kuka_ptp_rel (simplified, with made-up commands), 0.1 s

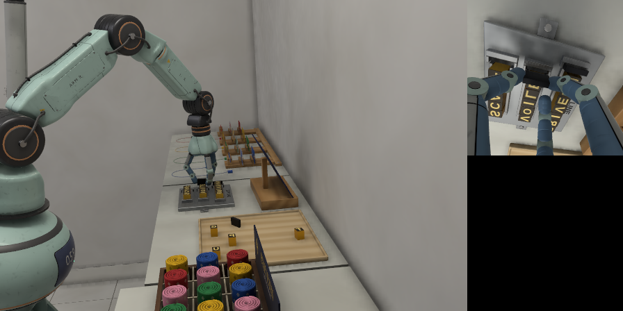R joints -42 44 85 -8 44 62, 412 387 852, 2 1 -100, 97 -25 2, 30, tips 0 -36 147, 9 6 148, -20 11 147. Torso joints 268. Base. Camera 403 -1138 1326, 6 96 -25, 99 -8 -6

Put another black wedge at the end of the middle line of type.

PTP_REL {A1 -0.01, A2 0.27, A3 0.03, A4 -0.05, A5 -0.30, A6 0.08}
GRIP(14.7)
